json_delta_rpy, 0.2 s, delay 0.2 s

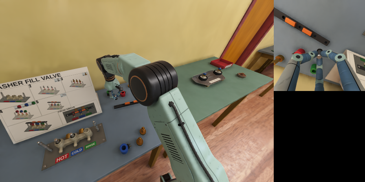R 570 159 1028, 2 -6 -100, 3 100 -6, 9, tips 0 -13 146, 11 6 146, -9 6 146. Base. Camera 53 182 1516, 70 -25 -67, -33 -94 0

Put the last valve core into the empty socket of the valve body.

{"arm": {"position": {"x": -28.7, "y": 36.2, "z": 6.9}, "rotation": {"roll": 0.3, "pitch": 0.0, "yaw": -2.2}, "grip": 0.00}}
